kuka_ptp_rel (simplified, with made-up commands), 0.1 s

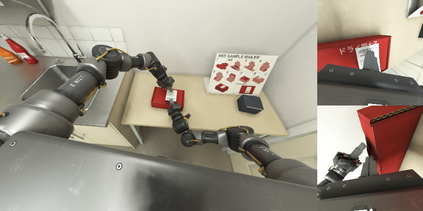R joints 42 14 -109 90 66 -41 -49, 555 2 91, 92 35 -19, -21 0 -98, 0. L joints 83 7 -114 56 -38 21 -47, 650 12 98, 6 -49 -87, -29 -84 46, 0. Torso joints 795. Base. Camera 119 11 697, 53 10 -84, 18 -98 0

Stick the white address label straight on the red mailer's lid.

R: PTP_REL {A1 0.01, A2 0.04, A3 0.01, A4 -0.03, A5 -0.08, A6 0.02, A7 0.12}
L: PTP_REL {A1 -0.36, A2 -0.27, A3 -0.17, A4 -0.62, A5 0.19, A6 0.15, A7 -0.20}
